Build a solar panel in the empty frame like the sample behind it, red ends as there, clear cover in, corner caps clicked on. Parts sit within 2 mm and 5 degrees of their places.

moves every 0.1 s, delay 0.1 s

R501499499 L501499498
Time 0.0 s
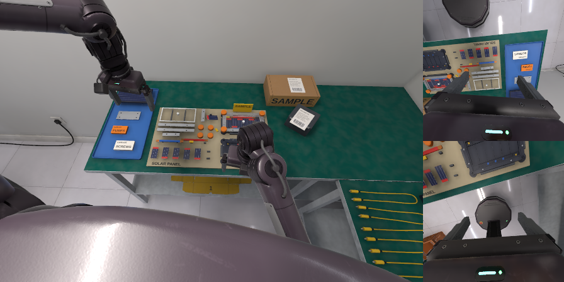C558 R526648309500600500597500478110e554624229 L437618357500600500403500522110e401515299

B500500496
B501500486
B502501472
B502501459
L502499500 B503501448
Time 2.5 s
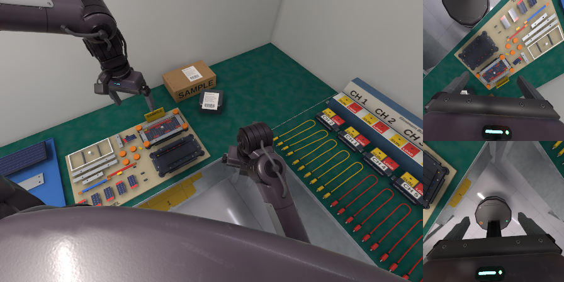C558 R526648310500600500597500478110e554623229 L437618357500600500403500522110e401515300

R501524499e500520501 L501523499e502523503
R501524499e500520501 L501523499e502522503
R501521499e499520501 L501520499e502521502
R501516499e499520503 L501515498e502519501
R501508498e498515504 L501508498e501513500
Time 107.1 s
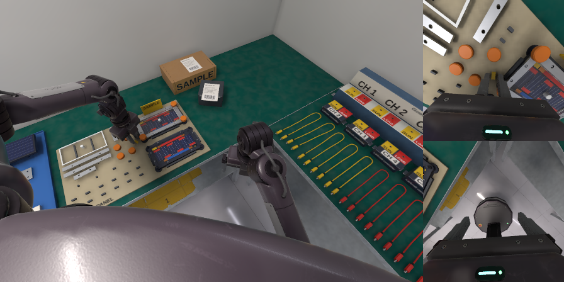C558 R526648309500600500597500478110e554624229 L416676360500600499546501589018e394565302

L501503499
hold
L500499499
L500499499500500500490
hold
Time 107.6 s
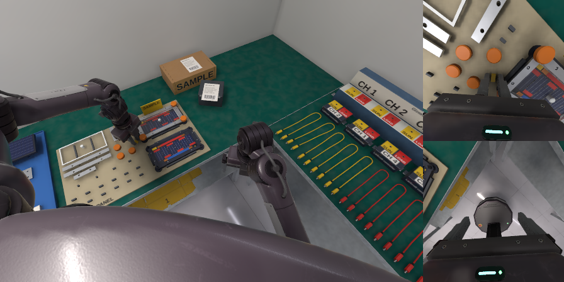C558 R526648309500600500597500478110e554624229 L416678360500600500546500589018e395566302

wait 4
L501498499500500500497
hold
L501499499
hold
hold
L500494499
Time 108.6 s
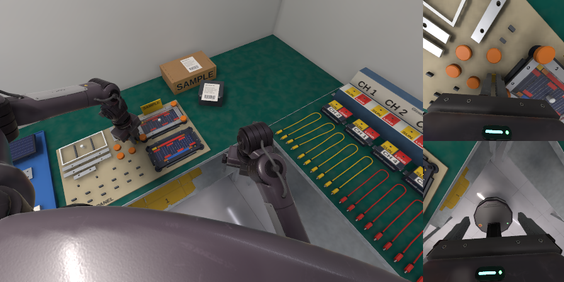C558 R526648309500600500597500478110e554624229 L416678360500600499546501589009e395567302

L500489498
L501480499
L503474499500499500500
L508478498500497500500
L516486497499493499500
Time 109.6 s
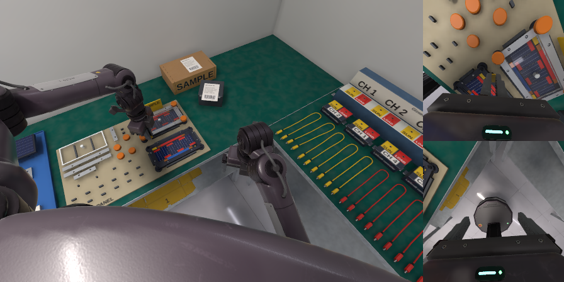C558 R526648309500600500597500478110e554624229 L438667358503600495515505599009e398565305

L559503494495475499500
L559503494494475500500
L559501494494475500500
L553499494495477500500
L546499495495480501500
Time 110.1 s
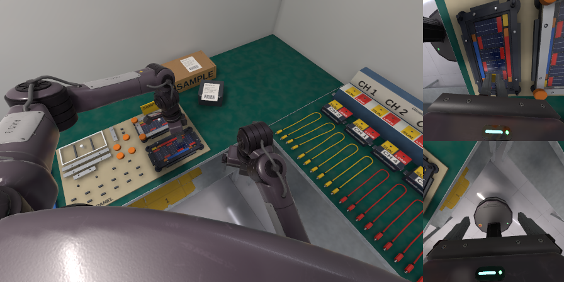C558 R526648309500600500597500478110e554624229 L470668355508599486468515593009e415572314

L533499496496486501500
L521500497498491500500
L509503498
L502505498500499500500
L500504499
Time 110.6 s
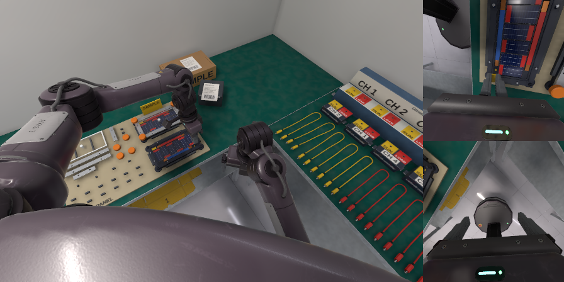C558 R526648309500600500597500478110e554624229 L483669354510598483450519584009e426576317

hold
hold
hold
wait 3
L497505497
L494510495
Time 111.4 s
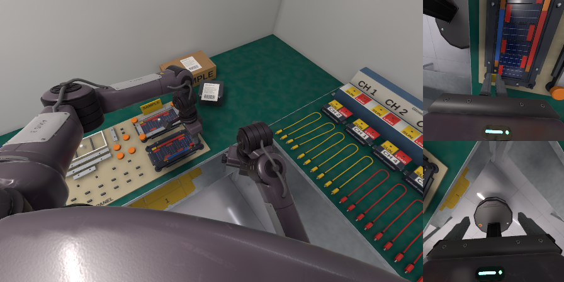C558 R526648309500600500597500478110e554624229 L483670354510598483450519584009e427576317

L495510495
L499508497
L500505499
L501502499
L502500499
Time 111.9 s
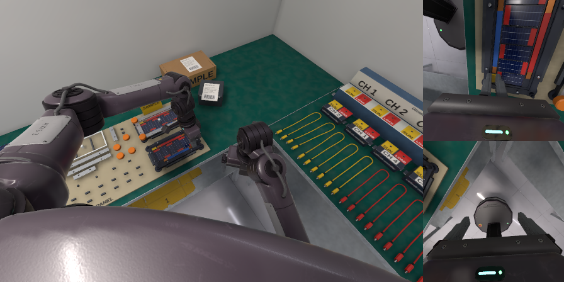C558 R526648309500600500597500478110e554624229 L481675353510598483450519584009e427578316

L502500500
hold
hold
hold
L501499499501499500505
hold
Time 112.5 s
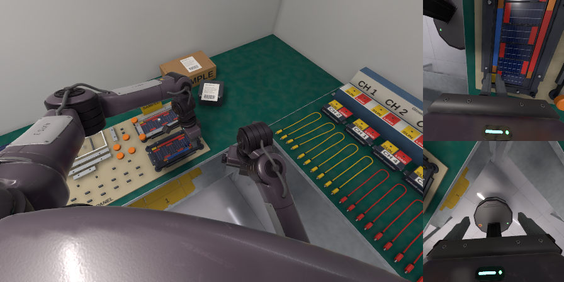C558 R526648309500600500597500478110e554624229 L482675353510598483450519584009e427579316

L500499498500500500500
hold
hold
hold
L500495500e502495503
L500490500
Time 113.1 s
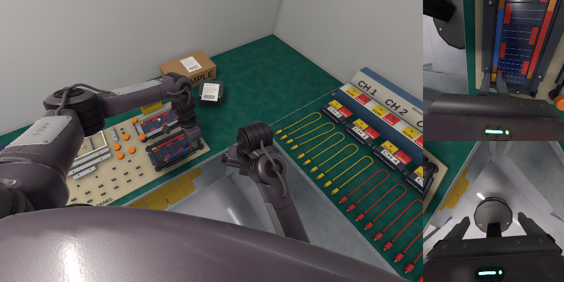C558 R526648309500600500597500478110e554624229 L482675353510598484450519584014e427579316

L500488500
L499487499500501500507
L493480499501503500500
L484476499501506499500e484480501
L471484498502510499500e478474500
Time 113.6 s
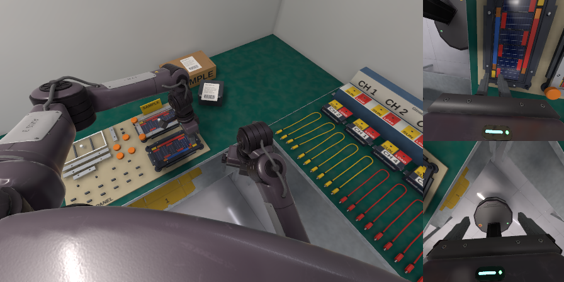C558 R526648309500600500597500478110e554624229 L479667353510598484453518586021e423575317

L459494498503515499500e473480494
L449499497503519499500e469488488
L444499497504521499500e467489484
L442499497504522498500e467489481
L442499497504522499500e471490481
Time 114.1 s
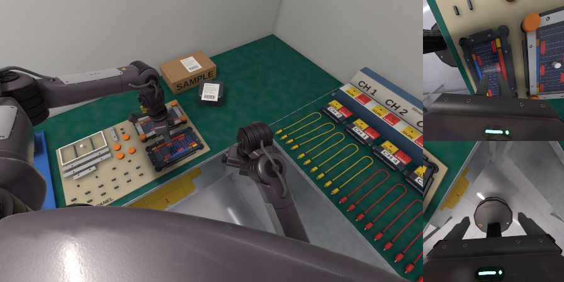C558 R526648309500600500597500478110e554624229 L453664353507599488484513598021e407564312

L442500497504522500500e475491482
L442499498504522500500
L443499498504522499500
L442499498503522500500
L442499498503522500500
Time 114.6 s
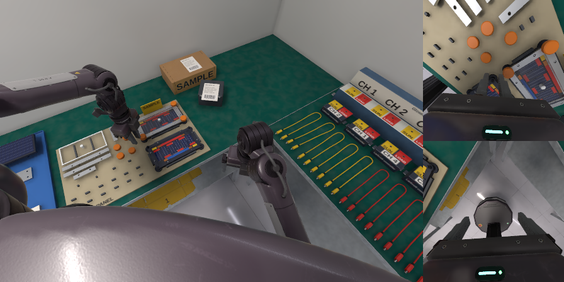C558 R526648309500600500597500478110e554624229 L420664353505600492526506596021e391559300

L442499497503522500500
L442499497504522501500
L443499497504522501500
L442499497503523501500
L443499498503522501500
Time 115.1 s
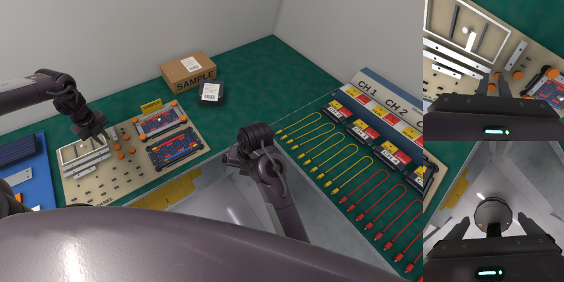C558 R526648310500600500597500478110e554624229 L387665352502600497564501577021e384556291

L448499498502520502500
L456498498502518502500
L468498498502513501500
L480499498501508501500
L492501499
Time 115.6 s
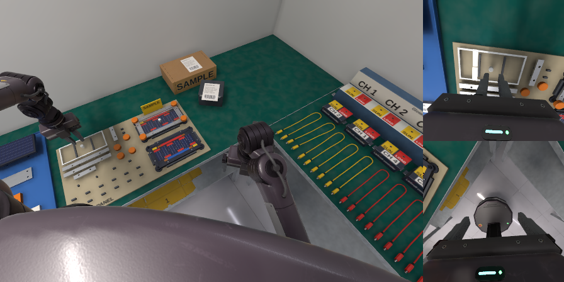C558 R526648310500600500597500478110e555624229 L363665352500600500585500553021e383557289

L499502499
hold
hold
hold
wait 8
L502508498501501500500
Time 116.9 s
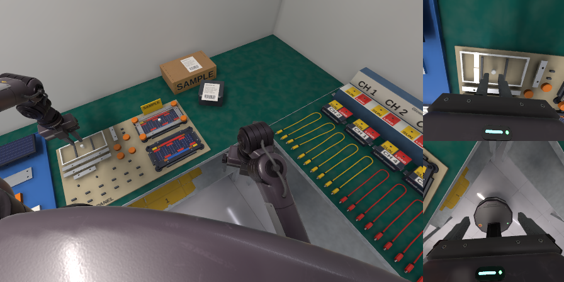C558 R526648310500600500597500478110e555624229 L362666352499600500586500552021e384557290

L502518498
L501519498
L501514499
L501508499
L501504499
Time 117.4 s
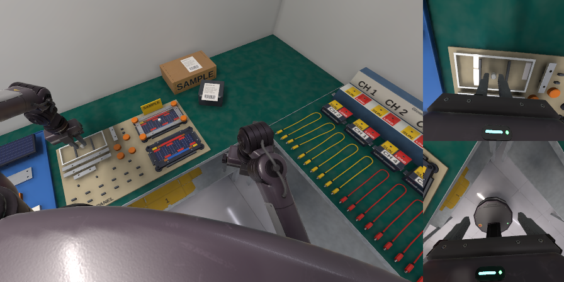C558 R526648309500600500597500478110e555624229 L362673352500600501586500551021e386561293

hold
hold
L501499499500500500487
hold
hold
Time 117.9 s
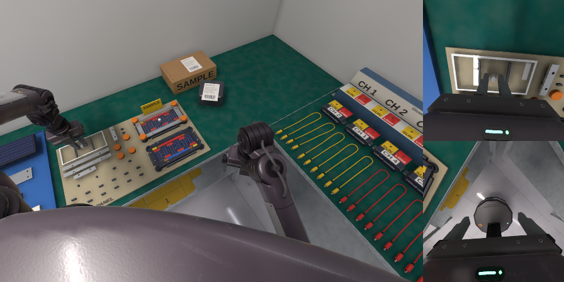C558 R526648309500600500597500478110e555624229 L362675352500600501586500551021e387562293

L501498498
hold
hold
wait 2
L501494499
L502489499
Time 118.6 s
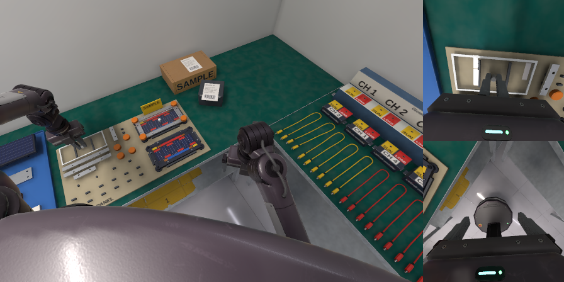C558 R526648309500600500597500478110e555624229 L362675352500600501586500551012e386562293

L509482498
L518478498
L531484498
L545492498e497493498
L555495499e500495502
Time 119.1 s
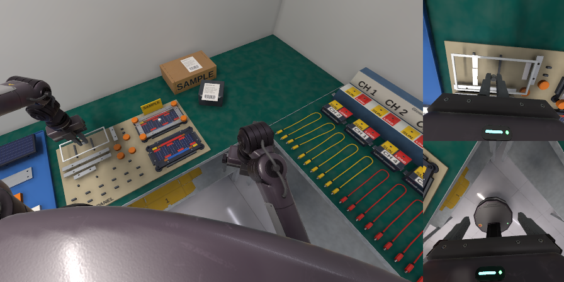C558 R526648309500600500597500478110e555624229 L370667352499600501586500551012e383557289

L561495500e503497506
L563496499
L563498498
L562499498
L562498499
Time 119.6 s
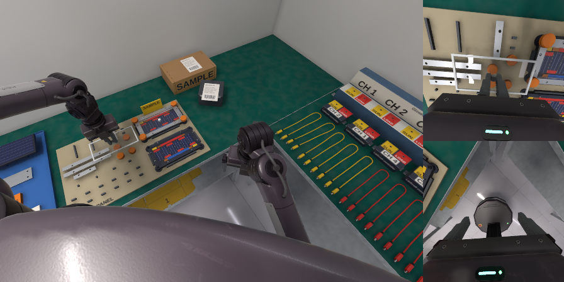C558 R526648310500600500597500478110e554624229 L402666351499600501586500551012e384556291

L562499499
L563499499
L563499499e527505528
L562499499
L556500499
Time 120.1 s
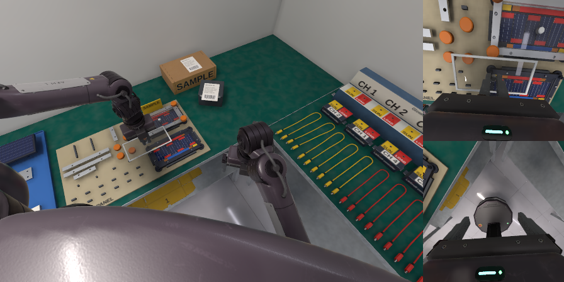C558 R526648309500600500597500478110e554624229 L437666351499600501586500551012e394559303

L549502498
L535502499
L521502499
L510503499500500499500
L503504499
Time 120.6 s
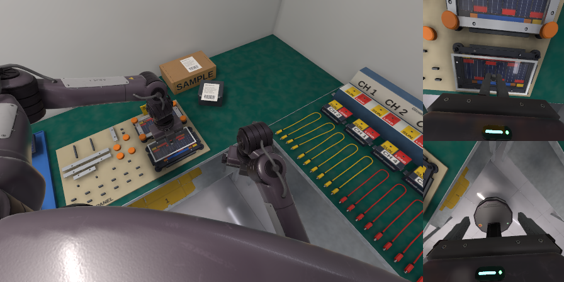C558 R526648309500600500597500478110e554624229 L460667351499600501586500551012e407563312

L501503499
hold
hold
hold
hold
hold
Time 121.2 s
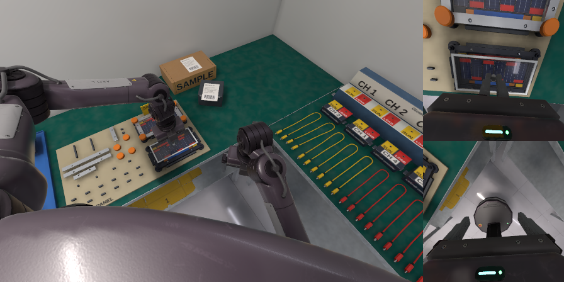C558 R526648309500600500597500478110e554624229 L461669351500600500586500551012e408564313

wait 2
L500505499500500501500
L500511499
L500511499
L500507500
L501504499
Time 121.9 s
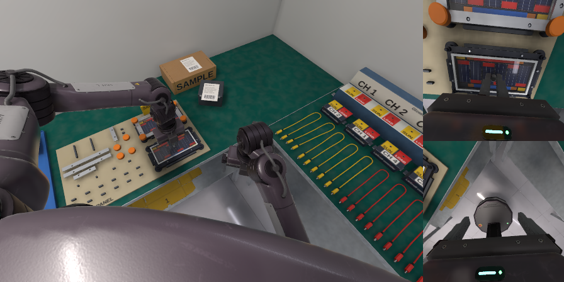C558 R526648309500600500597500478110e554624229 L460673351499600500586500551012e409565313

L501503498
hold
L501501499
hold
hold
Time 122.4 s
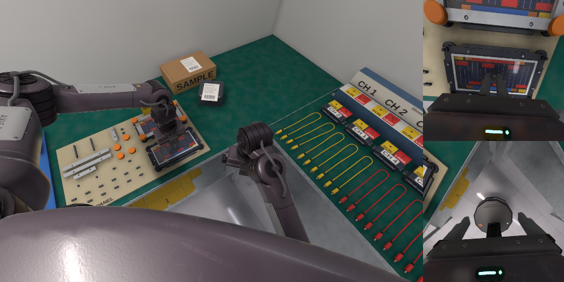C558 R526648309500600500597500478110e554624229 L461675351499600500586500551012e410566314

hold
L500501499500500500510
L500501499500500500508
hold
hold
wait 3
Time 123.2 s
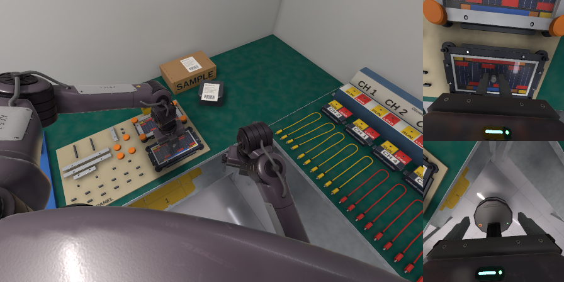C558 R526648309500600500597500478110e554624229 L460675351499600500586500551022e410567313

hold
hold
hold
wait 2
L501494499
L501490499
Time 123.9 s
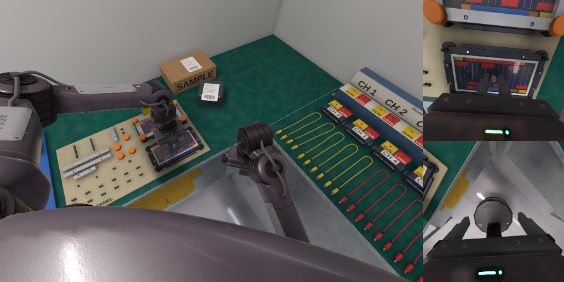C558 R526648309500600500597500478110e554624229 L460675351500600500586500551020e410567313

L500489498
L500488498500500500504
L494484498500497500500
L485482497500492501500e488489495
L473488494500486500500e481491489
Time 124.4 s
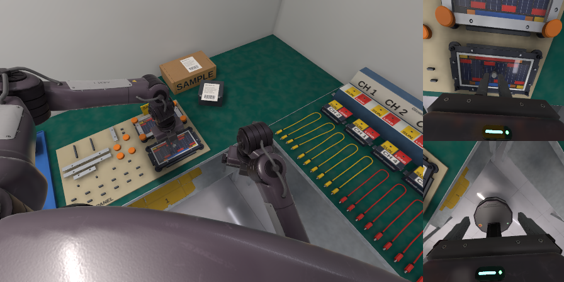C558 R526648309500600500597500478110e554624229 L459669351499600500585500553020e407564312

L462495493500480500500
L452499491500475500500
L447500491500473500500
L446500491500472500500
L446499491500472500500
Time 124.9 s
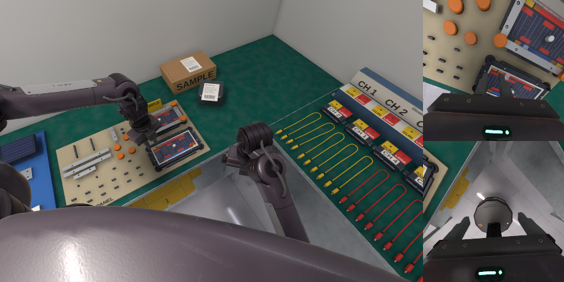C558 R526648309500600500597500478110e554624229 L437666348499600500558500582024e392560301

L446499490500472500500
L446499490500472500500
L446499491501472500500
L445499490500472500500
L445499491500472500500
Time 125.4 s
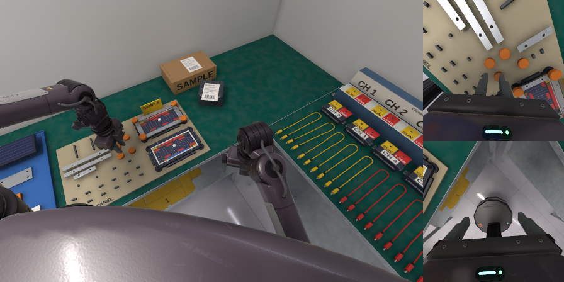C558 R526648310500600500597500478110e554624229 L406666343500600500506500600024e380557285

L447499491500472500500
L452499491500474500500
L458499492500478500500
L470499495501484500500
L482499496500490501500
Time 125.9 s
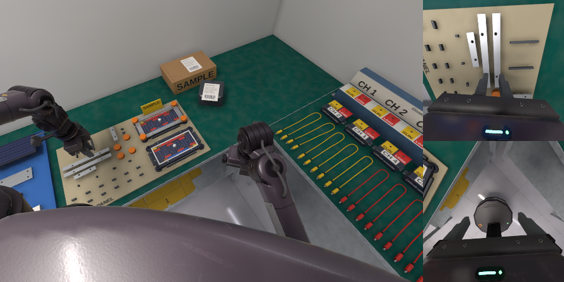C558 R526648310500600500597500478110e555624229 L378666339501600500457500590024e377555277

L492500498500496501500
L499502499
L501502499500500500500
L501500499
hold
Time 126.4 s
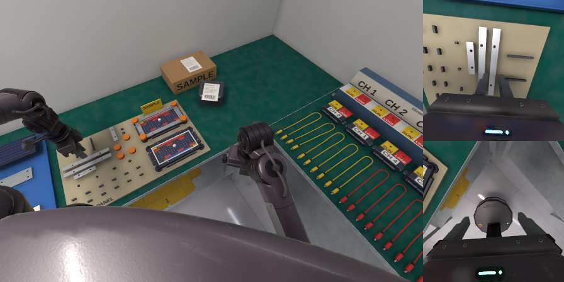C558 R526648310500600500597500478110e554624229 L372667339500600500448500586024e376555277

hold
hold
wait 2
L501508499
L501516499
L501516498
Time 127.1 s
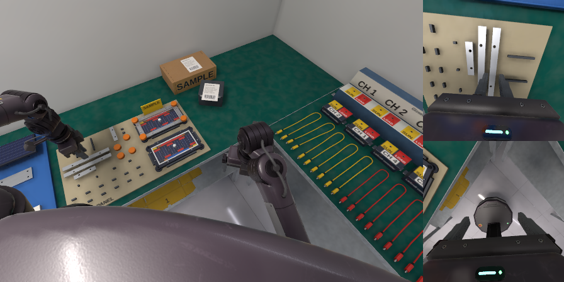C558 R526648310500600500597500478110e554624229 L373670339500600500449500586024e377556278

L501512499
L500508498
L501505498e503499506
L501503499e503500506
L501501500
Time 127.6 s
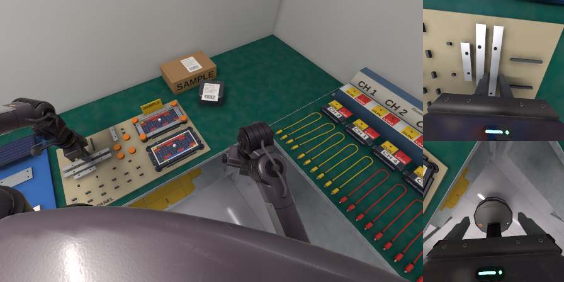C558 R526648310500600500597500478110e555624229 L373676339500600500449500586024e378558281

hold
hold
L501498499
hold
L501499499500500500486
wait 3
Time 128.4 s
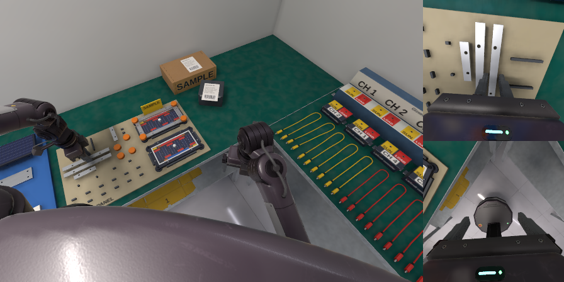C558 R526648310500600500597500478110e554624229 L373676339500600500449500586024e379558281

hold
hold
L501498499500500500493
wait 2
L500499499
hold
L501498499
L501494499
L502489499
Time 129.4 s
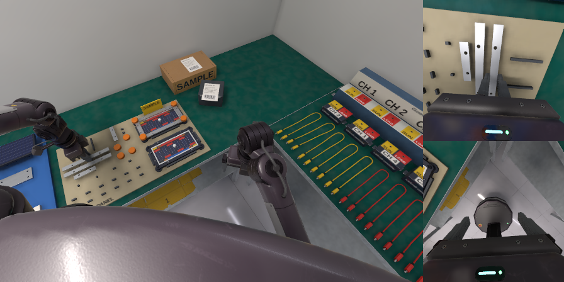C558 R526648310500600500597500478110e555624229 L373676339500600500449500586016e379558281

L508482499
L518478499
L531484500
L544493501
L554498501
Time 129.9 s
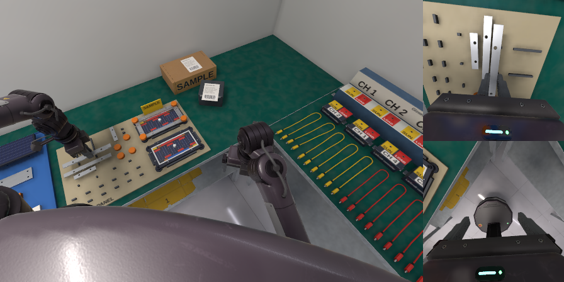C558 R526648310500600500597500478110e555624229 L380668339500600500449500586016e377555278

L560499501
L561499501
L561498501e512505523
L562499501
L562498502
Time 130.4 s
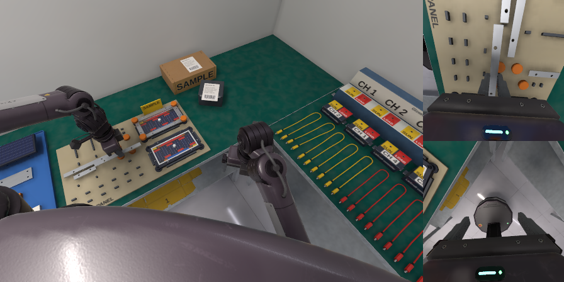C558 R526648310500600500597500478110e554624229 L412668340500600500448500586016e381558286

L561499501
L561499501
L562499501
L561499501
L555499500e534510527
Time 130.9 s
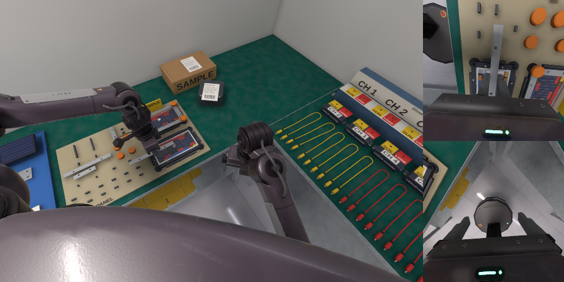C558 R526648310500600500597500478110e554624229 L447667341500600500449500586016e394564302

L548499501e532506523
L534499501
L521500499
L510502499
L503504499
